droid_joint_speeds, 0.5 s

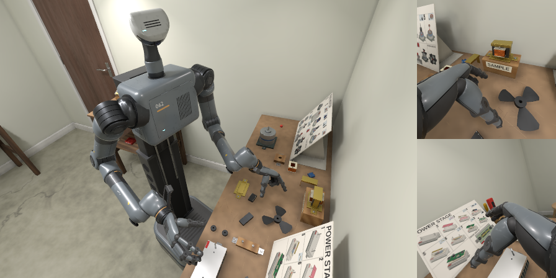R joints -38 14 2 121 -142 6 -137, 463 -240 211, 77 50 -39, 61 -76 22, 96, tips 17 -13 122, 29 106 123, 6 107 125, -18 107 121. L joints -7 13 -31 104 -31 -71 109, 517 176 84, 39 -26 -88, -48 -87 4, 68, tips 17 11 122, 29 -104 124, 6 -44 75, -13 -40 66. Torso joints 779. Base. Camera 746 -434 897, -56 55 -62, 74 67 -7

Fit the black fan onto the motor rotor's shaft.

[0.00, 0.00, 0.00, 0.00, 0.00, 0.00, 0.00, 0.00, 0.000, 0.000, 0.000, 0.000, 0.000, 0.000, 0.000, 0.000, 0.000, 0.000, 0.000, 0.000, 0.29, -0.03, -0.22, -0.31, 0.08, 0.06, 0.09, 0.29, 0.000, 0.000, 0.000, 0.000, 0.000, 0.000, 0.000, 0.000, 0.000, 0.000, 0.000, 0.000, 0.000, 0.000, 0.000, 0.000]
